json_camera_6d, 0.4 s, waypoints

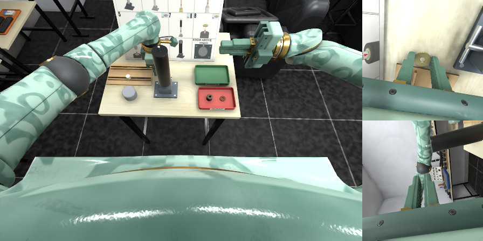R 118 -199 394, -100 0 1, 1 37 93, 7. L -110 -229 658, -1 37 93, -2 93 -37, 28. Base. Head 0 69. Camera 1322, 0 -36 -93
{"right": {"position": [0.118, -0.199, 0.394], "rotation": [0.006, -0.929, 0.369, 0.007, 0.369, 0.929], "gripper": 0.007}, "left": {"position": [-0.110, -0.229, 0.658], "rotation": [1.000, 0.023, -0.003, -0.022, 0.930, -0.368], "gripper": 0.028}, "base": [0.000, 0.000, 0.000], "head": [0.001, 1.198]}

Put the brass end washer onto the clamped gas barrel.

{"right": {"position": [0.118, -0.199, 0.395], "rotation": [0.006, -0.930, 0.369, 0.008, 0.369, 0.930], "gripper": 0.009}, "left": {"position": [-0.110, -0.240, 0.632], "rotation": [1.000, 0.023, -0.003, -0.023, 0.928, -0.372], "gripper": 0.023}, "base": [0.000, 0.000, 0.000], "head": [0.001, 1.198]}
